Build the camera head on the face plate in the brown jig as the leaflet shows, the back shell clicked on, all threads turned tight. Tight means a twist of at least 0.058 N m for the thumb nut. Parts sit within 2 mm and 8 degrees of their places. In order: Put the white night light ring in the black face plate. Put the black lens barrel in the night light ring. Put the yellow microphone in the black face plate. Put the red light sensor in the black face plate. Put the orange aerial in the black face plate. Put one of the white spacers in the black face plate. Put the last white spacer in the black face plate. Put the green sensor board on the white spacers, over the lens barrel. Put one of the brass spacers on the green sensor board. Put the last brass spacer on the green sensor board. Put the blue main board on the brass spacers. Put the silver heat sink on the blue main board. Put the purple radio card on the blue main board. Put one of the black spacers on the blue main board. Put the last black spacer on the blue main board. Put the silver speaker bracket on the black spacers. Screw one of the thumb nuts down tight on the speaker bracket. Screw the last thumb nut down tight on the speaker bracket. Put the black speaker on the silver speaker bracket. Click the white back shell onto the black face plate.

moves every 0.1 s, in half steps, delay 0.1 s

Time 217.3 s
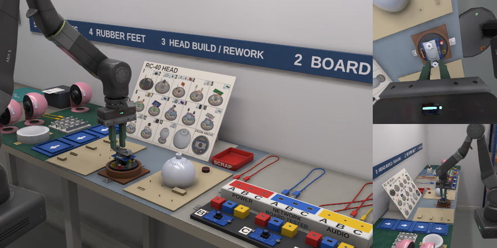C519 R450626566500600500439500421021e396497540

R499498499500386500500
R497498500500388500500
R500500500500388500500
R500500500500386500500
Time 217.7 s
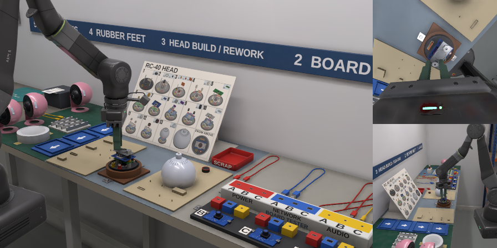C519 R450626566500600500521500402021e396497540

R499498499500386500500
R497498500500386500500
R497498500500386500500
R499500499500386500500
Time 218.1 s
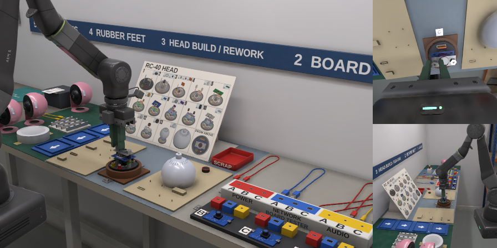C519 R450626566500600500589500454021e396497540

R499498499500388500500
R500498500500388500500
R500498500500386500500
R499500499500386500500
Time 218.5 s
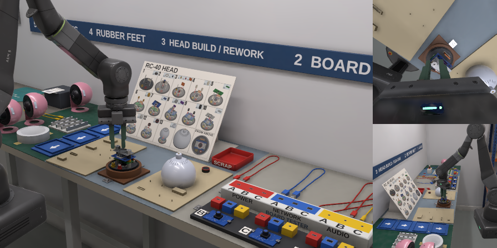C519 R450626566500600500592500538021e396497540

R499500499500386500500
R497498500500386500500
R497498500500386500500
R499498499500412500489
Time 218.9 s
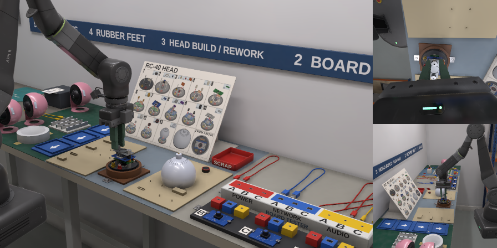C519 R450626566500600500530500595021e395497540

R499500499500460500500
hold
hold
hold
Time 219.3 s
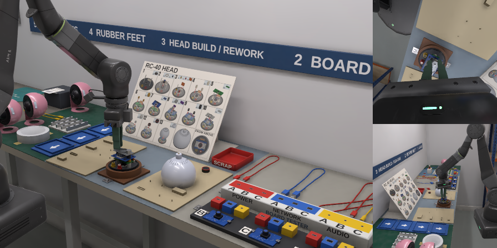C519 R450626566500600499513501599014e396497540

hold
R499500499501526499500
R499500499501572499500
R499500499500602500500
R500500500500612500500
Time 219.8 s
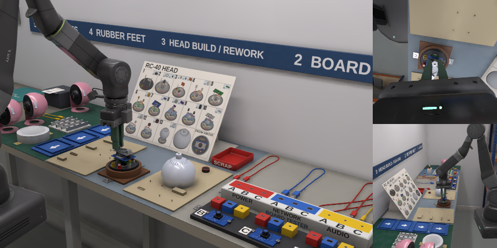C519 R450626566500600500556500583014e395497539

R500500500500614500500
R499500501500614500500
R497500500500614500500
R499500499500614500500
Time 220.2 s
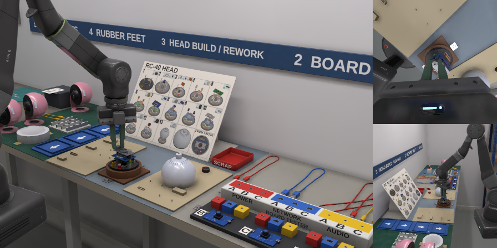C519 R450626566500600500599500510014e396497540

R500500500500612500500
R500500500500612500500
R500500500500614500500
R500500500500614500500
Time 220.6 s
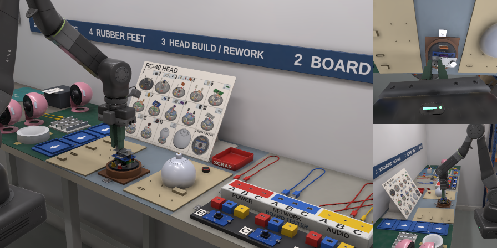C519 R450626566500600500572500430014e396497540

R500500500500614500500
R500500500500614497500
R500500500499614499500
R501500499500614500500
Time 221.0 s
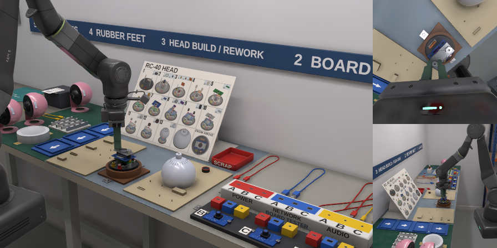C519 R450626566500600500493500400014e396497540

R500500497500614500500
R500500497500612500500
R500500497499612499500
R501500499499614499500
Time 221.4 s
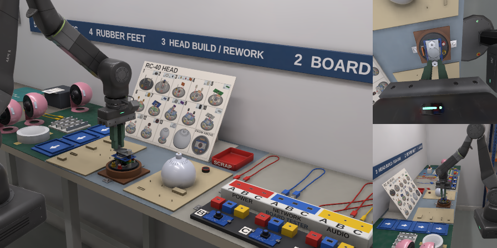C519 R450626566499600500419500441014e396497540

R500500500499614499500
R499500499500614500500
R500500497500614500500
R500500497499614499500
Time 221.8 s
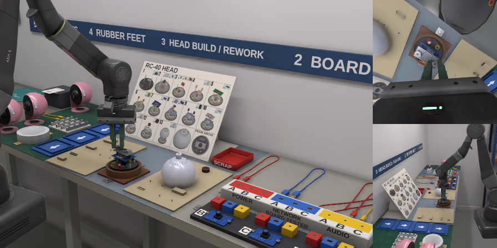C519 R450626566499600500403499525014e396497540

R499500499499586499500
R499500499499540499500
hold
hold
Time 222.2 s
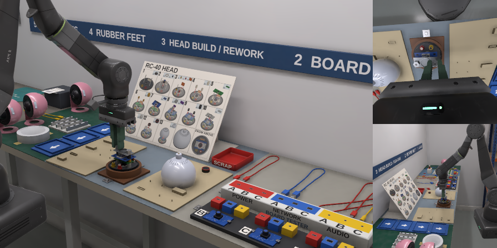C519 R450626566500600500420500560014e396497540

R499500499501500499510
R499500499501500499507
R499500499500500500500
hold
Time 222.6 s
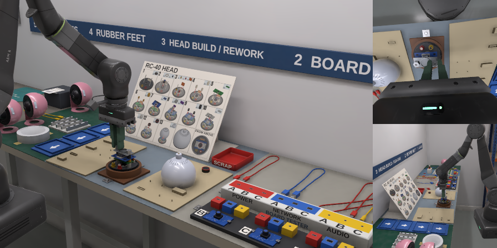C519 R450626566500600500420500560024e396497540

R500498500500492500500
R500498500500452500500
R499500499500408500500
R499500499500390500500
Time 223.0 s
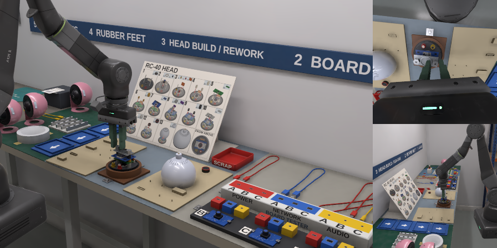C519 R450626566500600500404500528021e396497540

R497498500500388500500
R497498500500386500500
R499498499500386500500
R500498500500386500500
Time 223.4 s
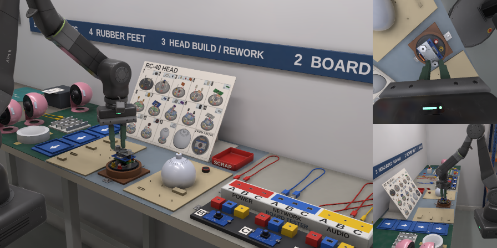C519 R450626566500600500417500444021e396497540

R500498500500386500500
R499500499501386501500
R499500499501388501500
R499498499500388500500
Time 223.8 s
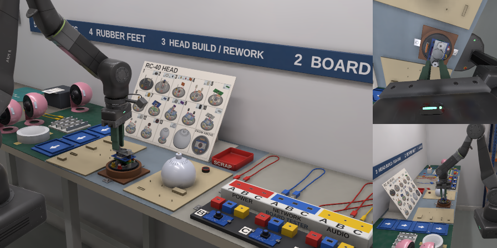C519 R450626566500600500489500401021e396497540

R497498500500386500500
R497500500500386500500
R500500500500386500500
R499498499500386500500
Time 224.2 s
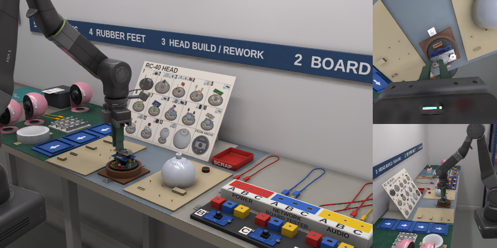C519 R450626566500600500569500428021e396497540

R499498499500386500500
R499498499500386500500
R497500500500388500500
R497500500501388499500
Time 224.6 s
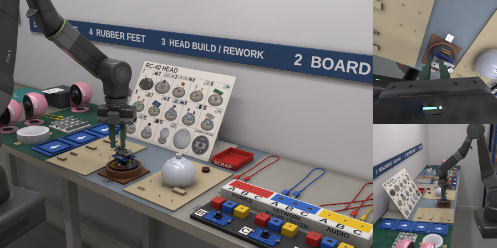C519 R450626566500600500600500506021e396497540

R499498499500386500500
R500498500500386500500
R500500500500386500500
R499498499500386500500
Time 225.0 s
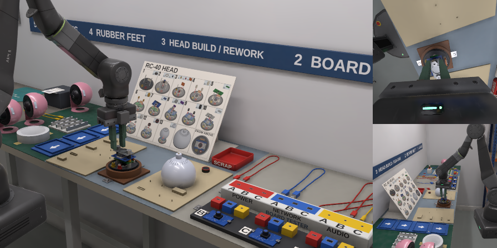C519 R450626566500600500559500581021e396497540

R499498499500396500489
R499498499500436500500
R497500500500478500500
hold
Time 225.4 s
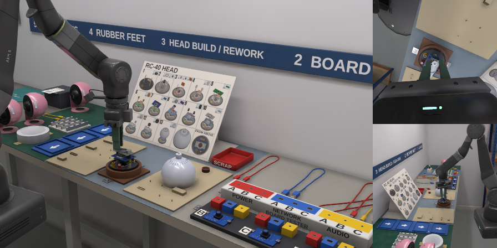C519 R450626566500600500512500599014e396497540

hold
hold
R499500499500508500500
R499500499501548499500
R499500499501592499500
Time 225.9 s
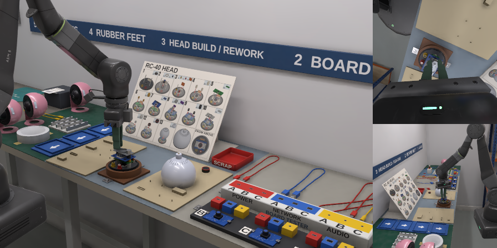C519 R450626566500600500520500598014e395497539

R500500500500610500500
R500500500500612500500
R499500499500614500500
R497500500500614500500
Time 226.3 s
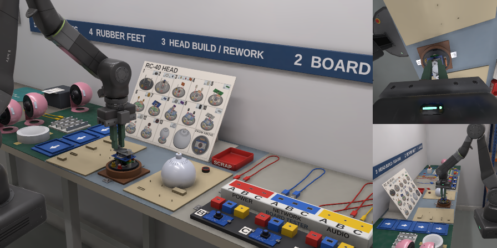C519 R450626566500600500586500551014e395497539

R497500500500612500500
R500500500500612500500
R500500500500614500500
R500500500500614500500
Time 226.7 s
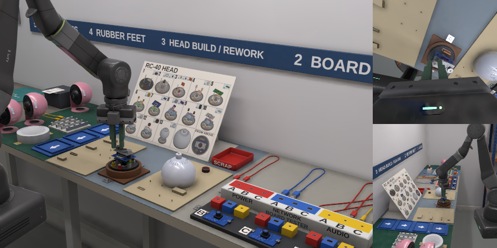C519 R450626566500600500595500468014e396497540

R500500500500614500500
R500500500500614500500
R500500500500614500500
R501500499500614500500
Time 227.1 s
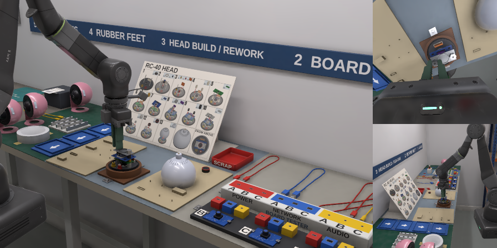C519 R450626566500600500536500407014e396497540

R501500499500614500500
R501500499499614499500
R501502499499612499500
R501502499499612499500
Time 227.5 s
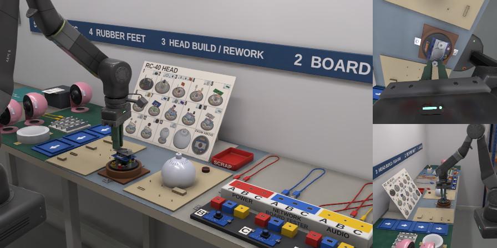C519 R450626566499600500451500413014e396497540

R500500497499614499500
R500500497500614500500
R500500497500614500500
R500500497499614499500
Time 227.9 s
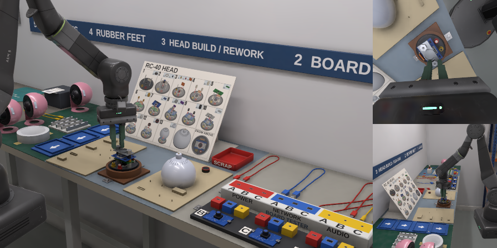C519 R450626566499600500402499481014e396497539

R499502499499614499500
R499502499499606499500
R499500499500564500500
R499500499500522500500
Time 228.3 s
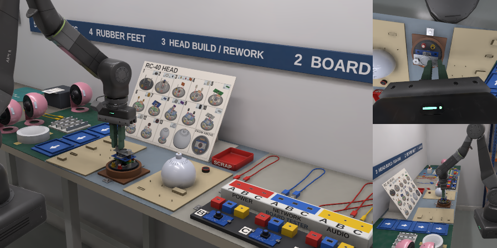C519 R450626566500600500418500557014e396497540

hold
hold
R499500499500498500510
R499500499500500500507
hold
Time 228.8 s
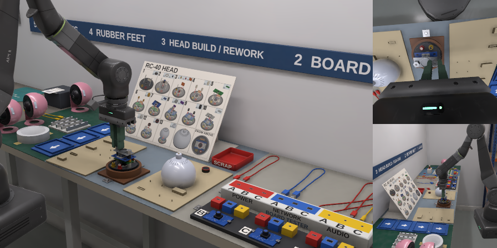C519 R450626566500600500420500560014e396497540

hold
hold
hold
R499498499500492500500
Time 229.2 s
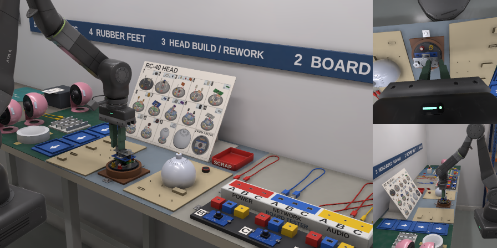C519 R450626566500600500420500561021e396497540

R499498499500450500500
R500498500501408499500
R499500501501390499500
R497500500500386500500
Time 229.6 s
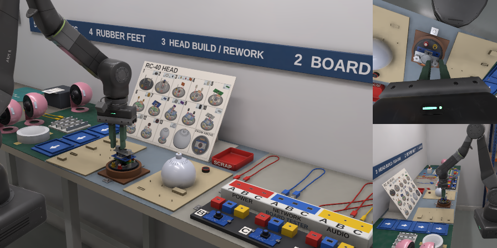C519 R450626566500600500400500507021e396497540

R499498499500386500500
R499498499500388500500
R499498499500388500500
R499500499500386500500
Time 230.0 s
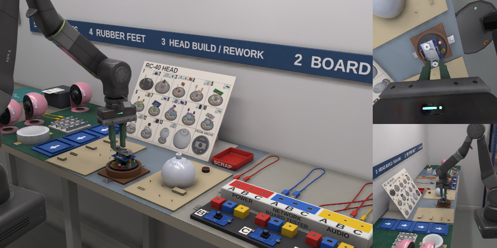C519 R450626566500600500431500428021e396497539

R500500500500386500500
R499500499500386500500
R497498500500386500500
R497498500500386500500
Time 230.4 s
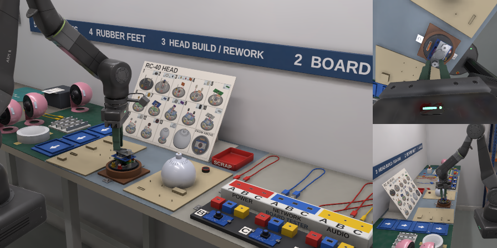C519 R450626566500600500511500401021e396497539

R500498500500386500500
R499498499500388500500
R499500499500388500500
R499500499500386500500
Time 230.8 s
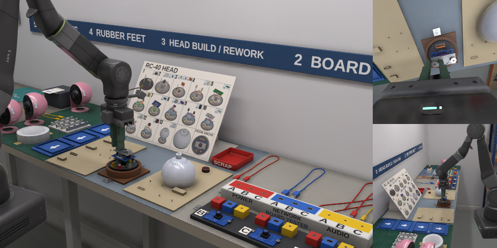C519 R450626566500600500583500444021e396497539

R500498500500386500500
R497498500500386500500
R497498500500386500500
R499498499501386499500
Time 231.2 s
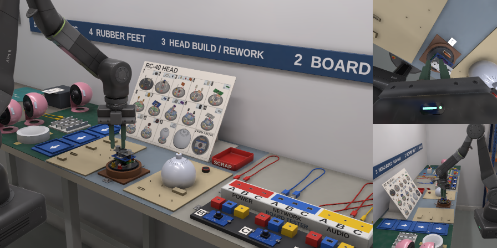C519 R450626566500600500596500528021e396497540

R500500500501386499500
R499500499500388500500
R499498499500388500500
R499498499500394500489
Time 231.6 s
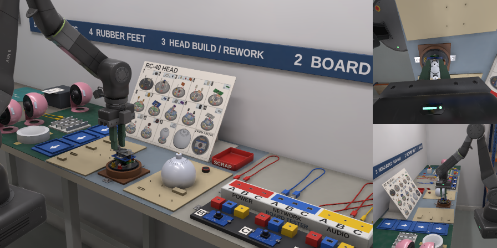C519 R450626566500600500541500591021e396497539

R497498500500434500500
R499500501500478500500
hold
R499500499500508500500
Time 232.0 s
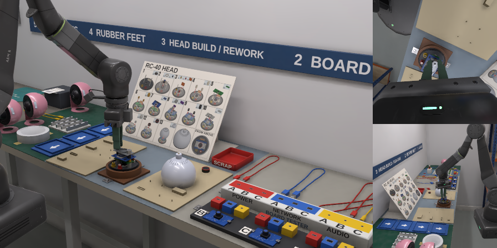C519 R450626566500600500512500599014e396497540

R499500499500546500500
R499500499500588500500
R499500499500606500500
R499500499500608500500
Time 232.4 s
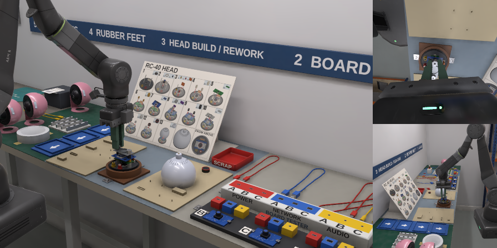C519 R450626566500600500563500578014e396497539

R499500499499606499500
R499500499499606499500
R500500500500608500500
R500500500500608500500
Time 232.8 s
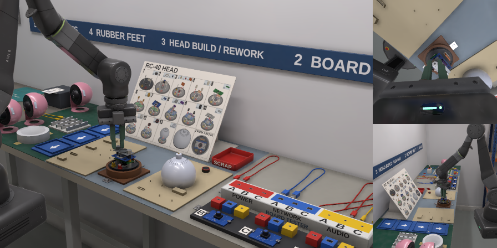C519 R450626566500600500600500507014e396497539

R500500500500608500500
R500500500500608500500
R500500500500608500500
R499500499500608500500
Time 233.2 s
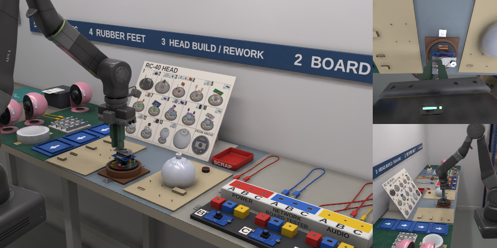C519 R450626566500600500572500431014e396497540

R499500499500608500500
R500500500500608500500
R500500500500608500500
R500500500499608499500
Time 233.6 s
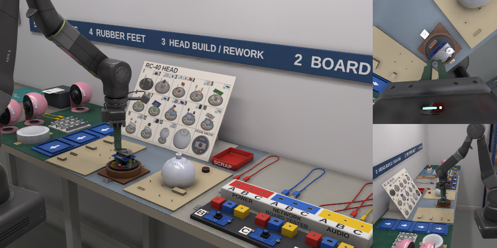C519 R450626566499600500498500400014e396497540

R499500499499608499500
R499500499500608500500
R500500497500608500500
R500500500500608500500
